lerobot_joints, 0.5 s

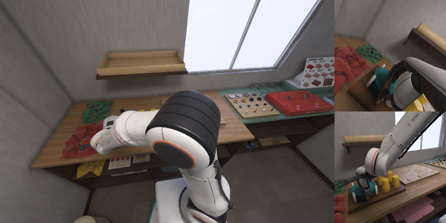R joints -57 14 122 100 -44 -45, 503 422 978, 33 5 -94, 93 15 34, 48, tips 20 30 177, 34 100 178, 9 100 178, -14 57 94, -31 56 84. Torso joints 521. Base. Head -8 45. Camera 21 147 1590, 70 -10 -70, -14 -99 0
{"j1.pos": -57.1, "j2.pos": 13.5, "j3.pos": 122.2, "j4.pos": 99.8, "j5.pos": -44.4, "j6.pos": -45.2, "grip.pos": 35, "thumb_x.pos": 20.1, "thumb_y.pos": 30.2, "thumb_z.pos": 176.8, "index_x.pos": 33.8, "index_y.pos": 99.7, "index_z.pos": 177.5, "middle_x.pos": 8.7, "middle_y.pos": 100.0, "middle_z.pos": 178.0, "ring_x.pos": -14.1, "ring_y.pos": 57.1, "ring_z.pos": 93.7, "little_x.pos": -30.6, "little_y.pos": 55.7, "little_z.pos": 84.3, "t1.pos": 520.8, "forward.pos": 0.0, "left.pos": 0.0, "turn_left.pos": 0.0, "pan.pos": -8.1, "tilt.pos": 44.7}

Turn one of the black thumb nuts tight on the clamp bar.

{"j1.pos": -57.1, "j2.pos": 15.3, "j3.pos": 119.9, "j4.pos": 100.2, "j5.pos": -44.5, "j6.pos": -45.8, "grip.pos": 25, "thumb_x.pos": 22.3, "thumb_y.pos": 34.7, "thumb_z.pos": 176.5, "index_x.pos": 33.8, "index_y.pos": 99.8, "index_z.pos": 177.5, "middle_x.pos": 8.7, "middle_y.pos": 99.7, "middle_z.pos": 177.7, "ring_x.pos": -14.2, "ring_y.pos": 57.4, "ring_z.pos": 93.4, "little_x.pos": -29.6, "little_y.pos": 55.7, "little_z.pos": 84.0, "t1.pos": 520.7, "forward.pos": 0.0, "left.pos": 0.0, "turn_left.pos": 0.0, "pan.pos": -8.1, "tilt.pos": 44.7}
